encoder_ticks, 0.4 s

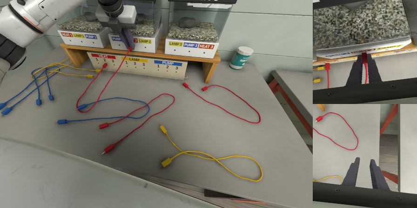R joints 97 79 -61 117 94 -104 38, 415 -380 215, 37 0 -93, 0 -100 0, 29. L joints 94 45 -72 84 72 -91 41, 629 291 179, 46 4 -89, 9 -100 0, 13. Torso joints 387. Base. Head 16 51. Camera 142 22 415, 60 18 -78, 28 -96 0
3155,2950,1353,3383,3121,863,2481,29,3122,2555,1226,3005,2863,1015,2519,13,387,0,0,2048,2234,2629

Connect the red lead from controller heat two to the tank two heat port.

3156,2952,1354,3385,3123,862,2482,29,3122,2561,1229,3022,2865,1008,2530,0,388,0,0,2048,2234,2628
